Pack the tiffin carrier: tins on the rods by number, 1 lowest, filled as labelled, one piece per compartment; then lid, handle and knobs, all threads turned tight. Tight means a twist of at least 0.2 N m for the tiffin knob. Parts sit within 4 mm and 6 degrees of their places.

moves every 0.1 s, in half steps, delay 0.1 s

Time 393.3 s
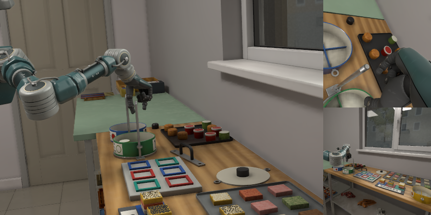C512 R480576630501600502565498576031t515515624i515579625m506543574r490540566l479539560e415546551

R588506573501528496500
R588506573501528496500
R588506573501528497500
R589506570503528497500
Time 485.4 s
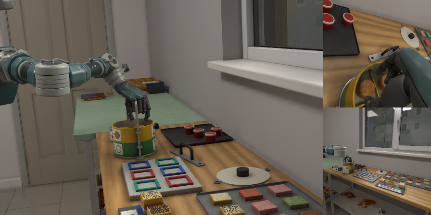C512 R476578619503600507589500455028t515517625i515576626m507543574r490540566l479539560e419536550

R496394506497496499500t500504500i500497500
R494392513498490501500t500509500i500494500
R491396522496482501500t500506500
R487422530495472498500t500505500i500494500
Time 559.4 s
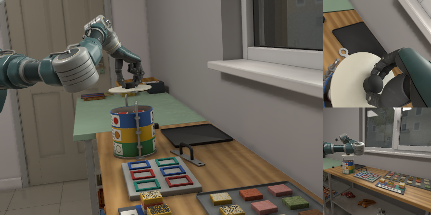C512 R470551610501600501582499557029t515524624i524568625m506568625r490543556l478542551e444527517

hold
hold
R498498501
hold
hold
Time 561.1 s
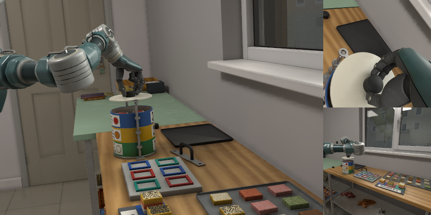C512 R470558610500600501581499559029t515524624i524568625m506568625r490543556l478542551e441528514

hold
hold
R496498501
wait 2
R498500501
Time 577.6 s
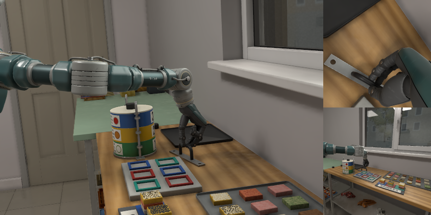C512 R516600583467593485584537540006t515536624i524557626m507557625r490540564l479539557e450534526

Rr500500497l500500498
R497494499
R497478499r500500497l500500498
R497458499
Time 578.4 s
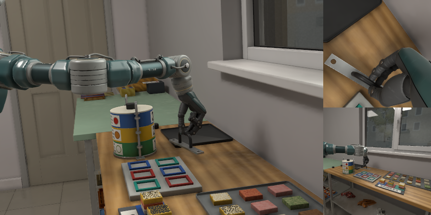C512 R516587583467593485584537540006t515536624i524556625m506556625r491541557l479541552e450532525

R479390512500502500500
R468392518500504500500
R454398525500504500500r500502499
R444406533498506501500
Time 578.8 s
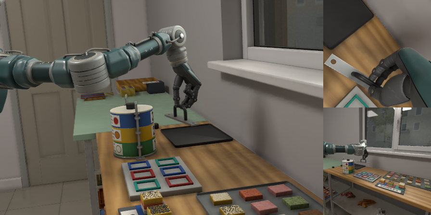C512 R511562585467593486585536539006t515536624i524556625m506556625r490541557l478541551e450530527

R431418539498508501500
R423430547500508500500
R416442549500510500500e506490517
R410450551498510501500e510488522
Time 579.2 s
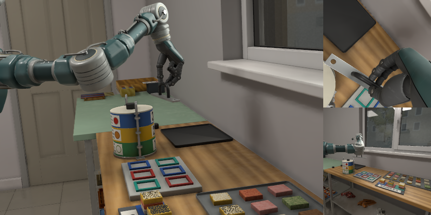C512 R497546594466593487587536534006t515536624i524556625m506556625r490543556l478542551e452528530

R409454554498510501500
R411462553498510501500
R416488551499510503500
R428518543499508503500
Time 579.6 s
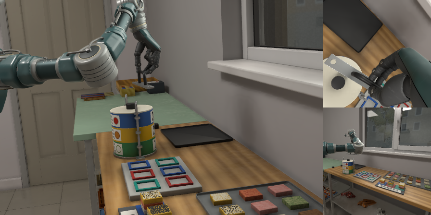C512 R481538603466593488589536528006t515536624i524556625m506556625r490543556l478542551e455526535

R456534524
R480534509500502500500
R494520502
hold
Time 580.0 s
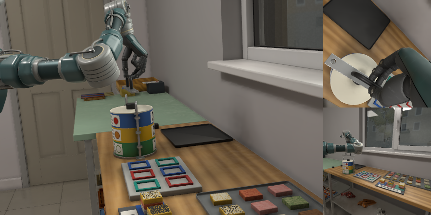C512 R471543609465593489590537524006t515536624i524556625m506556625r490543556l478542551e455528536

hold
R496498501
R496500499
R496512499502498499500
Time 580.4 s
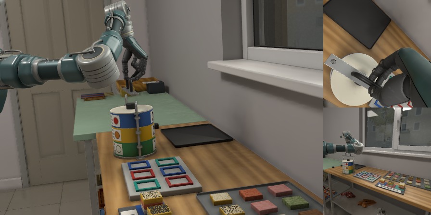C512 R471544609465593489590537524006t515536624i524556625m506556625r490543556l478542551e455528536

R496522501502496499500
R498524501
R498518501
R496514501
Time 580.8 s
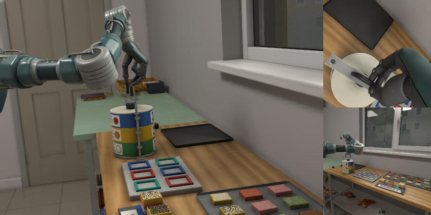C512 R471549610465593489589537526006t515536624i524556625m506556625r490543556l478542551e454529534

R496510501
R496506499
R497500499
hold
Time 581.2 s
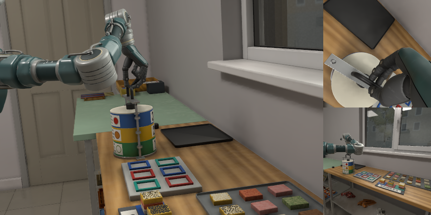C512 R471551610465593489589537526006t515536624i524556625m506556625r490543556l478542551e454529533

hold
R496502501501500497500t501515495
R496506501
R497508499
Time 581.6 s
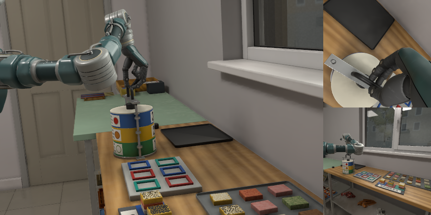C512 R471552610466593489590536526006t515536624i524556625m506556625r490543556l478542551e454529533

R497508499
R497508499
R496508501
R496504501
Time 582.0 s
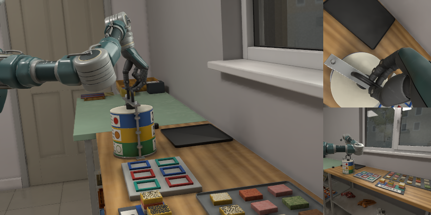C512 R471554610466593489590536526006t515536624i523556625m506556625r490543556l478542551e453530532

hold
hold
R497498499t501511497i499494498m500494497
Rt500504499i500498499m500498499
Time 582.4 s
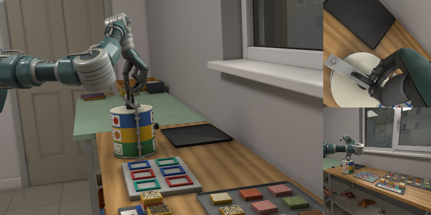C512 R471554610466593489590536526006t515536624i524556625m506556625r490543556l478542551e453530532

Rt500499500i500501500m500501500
Rt500499500i500502500
Rt500498500i500502500m500502500
Rt500498500i500502500m500502500
Rt500495500i500506500m500506500r500499501l500499501
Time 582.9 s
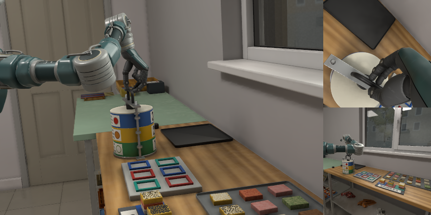C512 R471554610466593490590536526010t514534625i524558625m506558626r490543556l478542551e453530532

Rt500496500r500499502l500499504
Rr500498506l500499503
Rt501499500r500499504l501499506
Rl501499504
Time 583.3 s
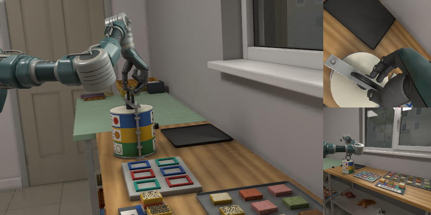C512 R471554610466593490590536526020t514529625i524564625m506564626r490541560l478540554e453530532

Rr500498503l501499504
Rr500498503l500500502
Rr500499503
Rr500500502l500500501
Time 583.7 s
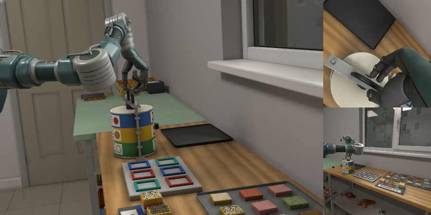C512 R471554610466593489590536526020t515529625i524564625m506564626r490539563l479539559e453530532

R496496499
R496482499r500501501
R496468501r500501501
R496462501e503490509
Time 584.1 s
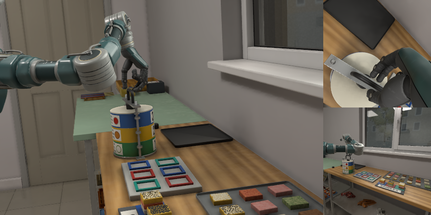C512 R471551610466594490590535526020t515529625i524564625m506564626r490540565l478539560e454529533

R497466499e502488506
R497480499
hold
R496498501
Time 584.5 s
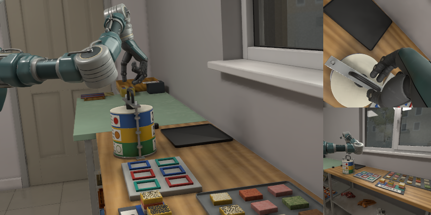C512 R471547610466593490590536526020t515529625i524564625m506564626r490540566l478539560e454528534

hold
hold
Rt500496501i500506502m500497497
Rt500483502i498520503m499485485
Rt500469501i496532501m499481468
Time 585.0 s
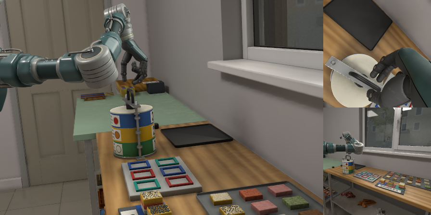C512 R471546610466593489590536526021t515529625i524565626m506564625r490540566l478539560e455528534

Rt500465498i493533497m500484458
Rt500474496i494522495m501493468
Ri495510497m501498484
Rm501499494
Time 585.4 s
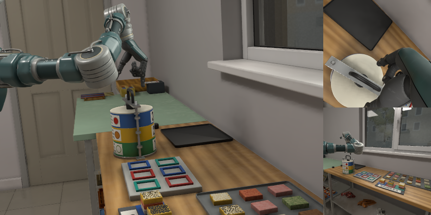C512 R471546610466593489590536526066t515491624i517601625m506543580r490540566l478539560e455528534

Ri499503499m500501495
Rt500499500
Rm500501498
hold
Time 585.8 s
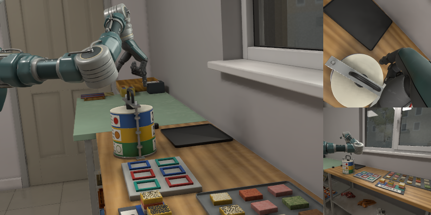C512 R471546610466593489590536526072t515488623i515605624m506544575r490540566l478539560e454528534

R497496499
R496482501
R499468509t500503501i500498501
R502468535501502496500t500508502i500492502
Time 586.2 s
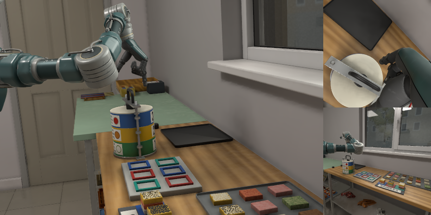C512 R471544610466593490590536526072t515488623i515605624m506544574r490540566l478539560e455527536

R508482563502506493500t500511501i500489501e519488555
R510510581501506491500t500511501i500488501e518484557
R512536587502506489500t500510500i500489500
R513552589502508489500t500510500i500488500
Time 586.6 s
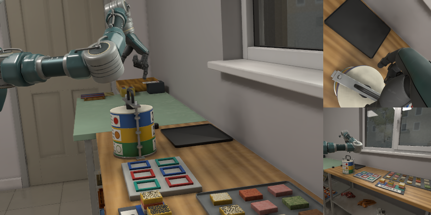C512 R473543624470595491592531523053t515500625i515592626m506544574r490540566l478539560e460525549

R513556589502508489500t500510500i500489500
R513554589502508489500t500510500i500496500
R511552590504506488500t500508500i500496500
R511554590504506488500t500502500i500495500m500500499
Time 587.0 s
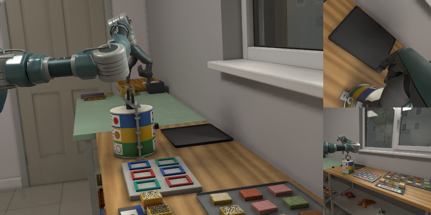C512 R477554640476597494595525518038t515510625i515581626m506544574r490540566l478539560e462528560

R513554589502508489500t500498500i500498500m499500500
R513554589502508489500t500499500i500499500m499500500
R511554590502508489500t500507499i500493499m500500499r500500499l500500499e493512577
R511554590504508486500t500501500i499500500m501500500r500500501l501500500e489514576
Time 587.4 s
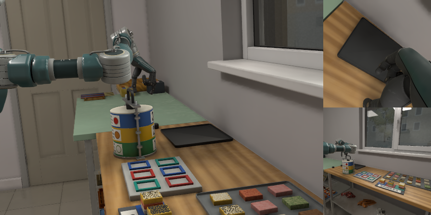C512 R480565660483598496598517514034t515512625i515579626m506544574r490540566l478539560e462532577

R513550589504508486500t500503500i500498500r500500501
R513552589502506489500t500499500i500504500m500500501r500500501
R513554589502506489500i500502500
R513558589504506488500
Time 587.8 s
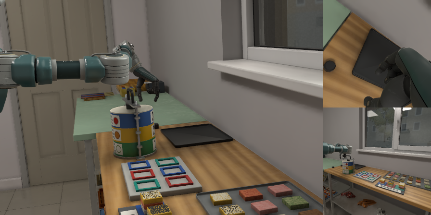C512 R483577679491600498599509509030t515515625i515576625m506544574r490540566l479539560e458535594

R512560583504508488500
R510570564503506490500
R505574543502504493500
R501562521
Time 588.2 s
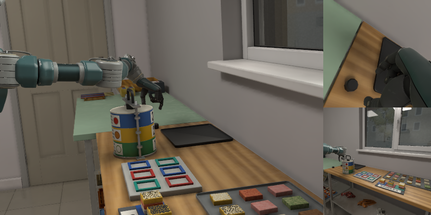C512 R486590696498600500600502504031t515515624i515578625m506544574r490540566l479539560e450541611

R500542506
R500520500
hold
R496500499
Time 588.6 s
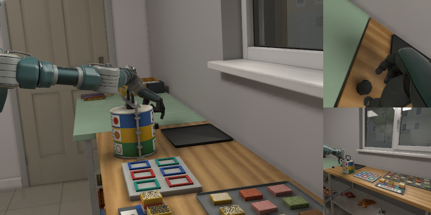C512 R487600699499600500600501503031t515515624i515578625m506544574r490540566l479539560e447546615

R496500499
hold
hold
R496508501
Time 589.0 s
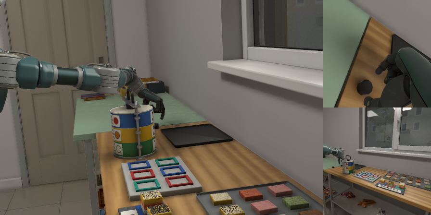C512 R487601699499600500600501503031t515515624i515578625m506544574r490540566l479539560e447546615

R496518501t500503500i500497500
R496526501t500505500i500495500
R497526499t500505500i500495500
R497524499t500505500i500495500
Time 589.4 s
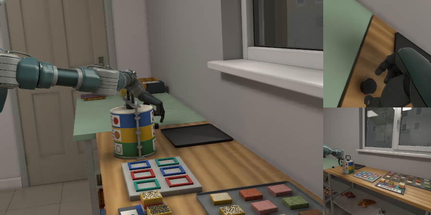C512 R487606699499600500600501503025t515519624i515575626m506544574r490540566l479539560e446549616

R497520499r500500499
R497512499t500507499i500492499m500500498r500500497l500500498
Rt500501500i500498500m501500500r499500500l499500500
Ri500501500m500500501r500500501
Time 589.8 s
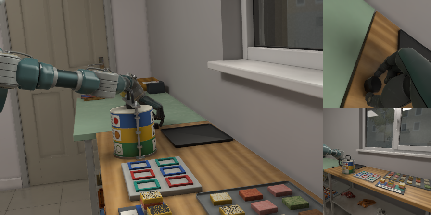C512 R487609699499600500600501503018t515524624i515569625m506544573r490540565l479539559e445550616

Rt499500500i500499500m500500501l500500501
Rt500505499i500494499m500500499r500500499l501500499
Rt501510498i501489498m500500497r500500497l501500497
Rt501500500i500501500m500500501r499500500l501500500
Rt500503500i500497500m500500501r500500501l500500501
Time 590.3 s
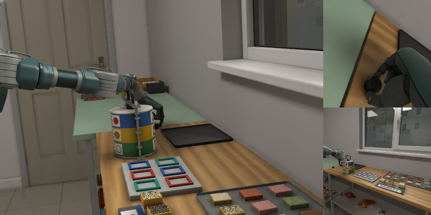C512 R487609699499600500600501503016t515525624i515568625m507543572r490540564l479539558e445550616

Rt500508499i501493499m500500499r500501499l500500499
Rt500511497i501489497m500500497r500500497
Rm500500497r500500497
Rt500512497i501488497m500500497r500500497l501501498
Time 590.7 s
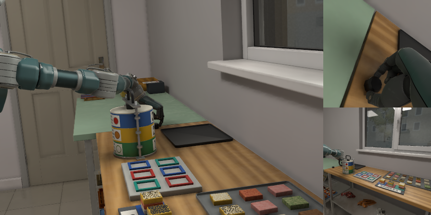C512 R487609699499600500600501503015t515526624i515567625m507543571r490540563l479539557e445550616

Rm500500497r500500497l501501498
Rm500500497l501501498
Rm500500497r500500497l500500498
R496490499e499490503
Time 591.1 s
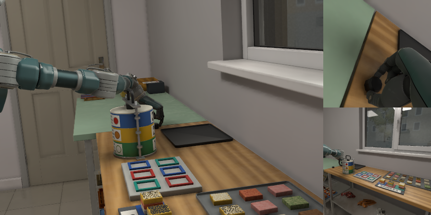C512 R487609699499600500600501503014t515526624i515567625m507543568r490540560l479540555e445550616

R496474499m500500497r500501497l500500498e499474503
R497456499e499462503
R497448499e499456503
R497452499t500511498i502488497m500501498r500501499l500501499e499460503
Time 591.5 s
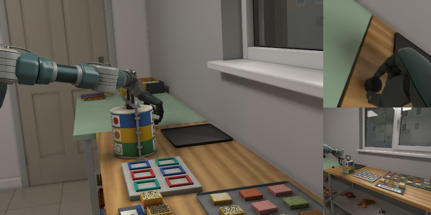C512 R487602699500600500600500503014t515526624i515567625m507544565r490541557l479540552e446545616

R497460499e497466503
R497464499e497466503
R497468499m500501499r499501499l500501499e495466504
R497460499e497462503
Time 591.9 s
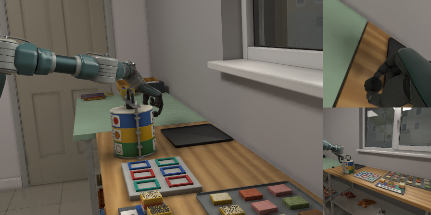C512 R487594699499600500600501503015t515526624i515567625m507545563r490542557l478541552e446537616

R496460499e497462503
R496462499e497464503
R497466499e495466504
R497470499e493466505
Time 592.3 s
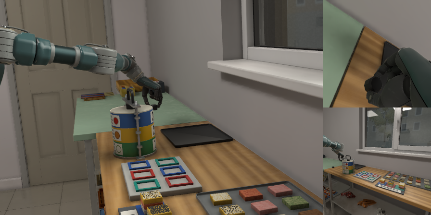C512 R487586699499600500600501503015t515526624i515567625m507545562r490542556l478542551e446529616

hold
hold
hold
hold
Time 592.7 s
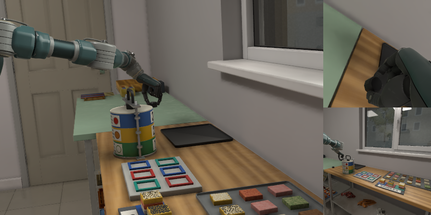C512 R487584699499600500600501503015t515526624i515567625m507545562r490542556l478542551e445525616

hold
R496478499
R496462495
R490448478502492499500
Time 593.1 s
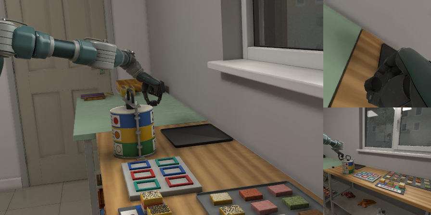C512 R487580699500600500600500503015t515526624i515567625m507545562r490542556l478542551e446523615

R482444455500482500500
R476448434500472500500
R472460421500466500500e547482394
R468468416500464500500
